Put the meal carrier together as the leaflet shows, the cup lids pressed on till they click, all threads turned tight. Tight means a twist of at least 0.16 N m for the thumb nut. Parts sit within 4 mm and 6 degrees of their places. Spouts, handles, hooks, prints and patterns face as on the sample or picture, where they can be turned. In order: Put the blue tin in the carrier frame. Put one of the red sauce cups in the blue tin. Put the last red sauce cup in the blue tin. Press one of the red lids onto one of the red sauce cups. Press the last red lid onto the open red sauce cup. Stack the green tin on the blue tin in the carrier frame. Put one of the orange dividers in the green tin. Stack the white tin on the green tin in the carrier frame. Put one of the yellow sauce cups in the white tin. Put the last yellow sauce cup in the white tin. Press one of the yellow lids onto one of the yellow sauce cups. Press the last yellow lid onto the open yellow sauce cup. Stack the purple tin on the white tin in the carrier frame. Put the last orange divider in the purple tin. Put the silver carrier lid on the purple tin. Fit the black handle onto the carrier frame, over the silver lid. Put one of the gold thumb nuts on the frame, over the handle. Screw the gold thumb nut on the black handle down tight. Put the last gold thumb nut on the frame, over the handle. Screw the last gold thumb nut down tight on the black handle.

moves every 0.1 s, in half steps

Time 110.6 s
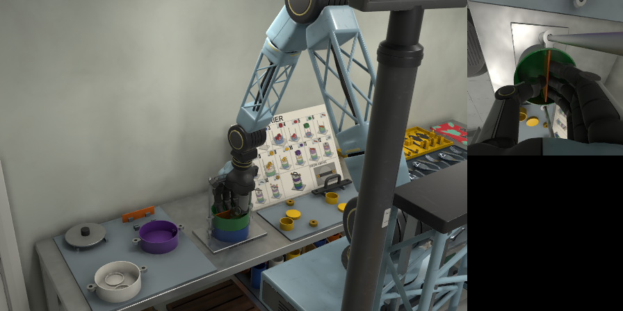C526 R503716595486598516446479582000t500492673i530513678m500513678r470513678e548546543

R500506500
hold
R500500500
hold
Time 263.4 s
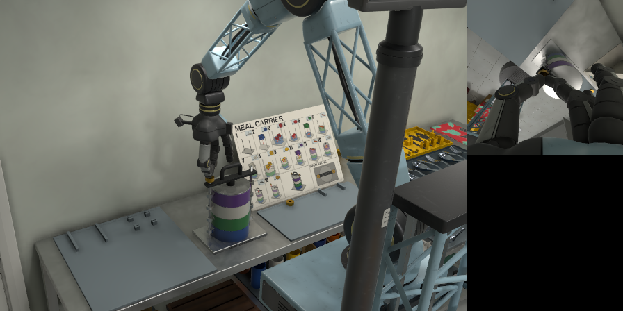C526 R487675586500600500527500596000t500489675i530594676m500507678r470595676e542535514

R498494500500420500500
R496498499500404500500
R496500499500402502500
R498500498500402502500
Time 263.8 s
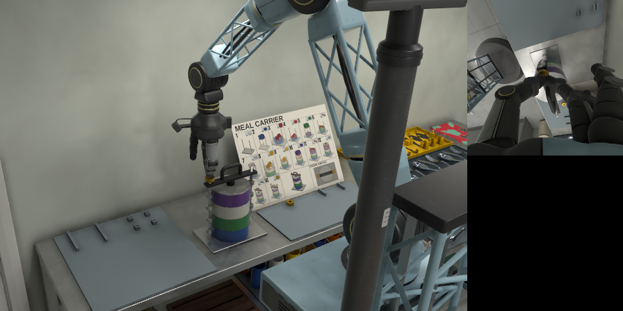C526 R486675586500600500467500595000t500489675i530594676m500507678r470595676e545534517

R500500498500404500500t500508497i500497501m500488495r500497501
R500500498500404500500t500502499i500498501m500496498
R499500496498404500500t500501499i500506498m500497498r500505498
R500500498498402500500i500511495r500511495
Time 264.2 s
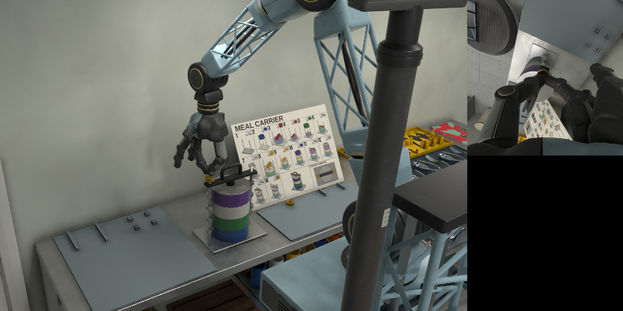C526 R486675585500600500416500554000t500488676i530594676m500508678r470594676e549534520

R500500498498402500500i500512494r500513494
R499500496500404502500i500509495r500510495
R501500496500404502500i500507496r500506496
R501500496500404500500t500501499r500504497
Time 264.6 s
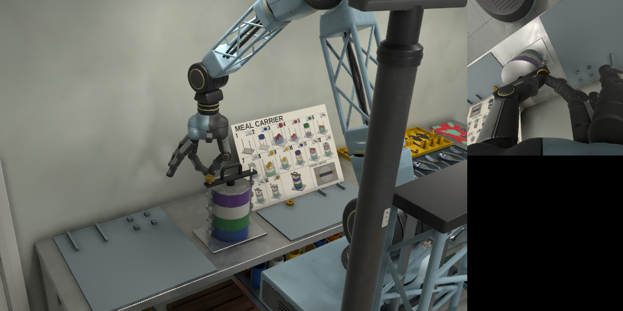C526 R486675585500600500401500489000t500488675i530607670m500508678r470607670e553534523

R502500498498404500500i500503498
R502500498498404500500
R504500499500402502500
R502500498500402502500m500497499r500501500
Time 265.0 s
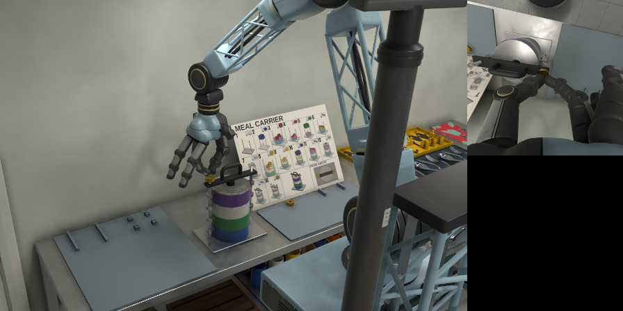C526 R486675584500600500430500429000t500487675i530610668m500507678r470609668e557535526

R502500498500404500500
R504500499500404500500
R504506499500422500500
R502518500500464500500
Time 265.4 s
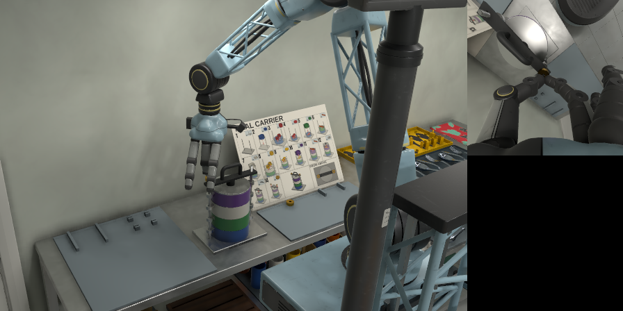C526 R487675584500600500486500401000t500487675i530610668m500508678r470611668e561536530

R500522500500514500500
R496516501500560500500
R496510499500588500500t500505499m500492497
R496510501498598500500t500508497i500496502m500486494r500498501
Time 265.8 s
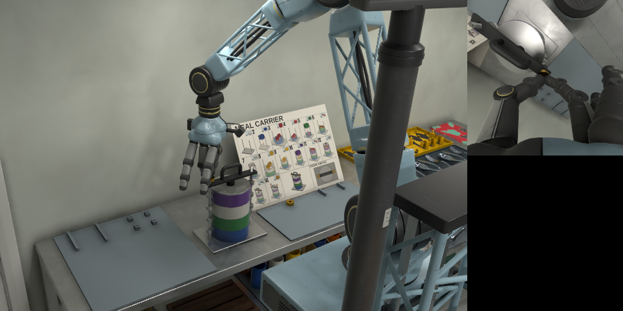C526 R486677584500600501458500409000t500488675i530610668m500507677r470611668e558536529

R496510501498600500500t500509497i500492505m500486494r500495503
R498510500498600498500i500492505m500486494r500493504
R498510500500602498500i500492505r500492504
R498510500500600500500t500509497i500494503r500493504
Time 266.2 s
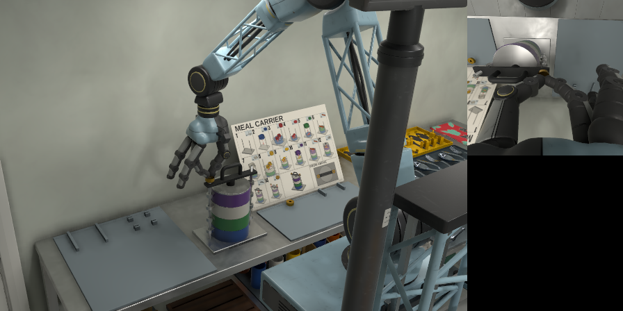C526 R486677585500600500410500456000t500489674i530601673m500506677r470603672e554535526

R498510500500600500500m500485494r500493503
R498510500498600500500i500497501r500494503
R498510500500602500500i500497501
R500510500500602500500
